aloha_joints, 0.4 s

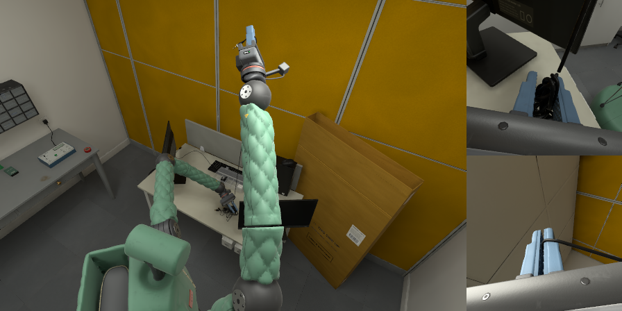R joints 152 6 -83 63 15 0 20, 455 315 1516, 16 84 52, 47 40 -79, 3. L joints 18 88 -64 90 0 55 42, 536 631 146, 38 -84 -38, -92 -37 -11, 21. Torso joints 827. Camera 199 -455 1793, 20 69 -69, 97 -25 3
[0.318, 1.532, -1.117, 1.572, -0.004, 0.962, 0.729, 0.19, 2.661, 0.113, -1.454, 1.108, 0.266, 0.006, 0.348, 0.02, 0.827]

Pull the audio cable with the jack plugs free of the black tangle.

[0.313, 1.520, -1.121, 1.556, 0.000, 0.969, 0.714, 0.17, 2.594, 0.095, -1.386, 1.180, 0.212, -0.078, 0.293, 0.00, 0.827]
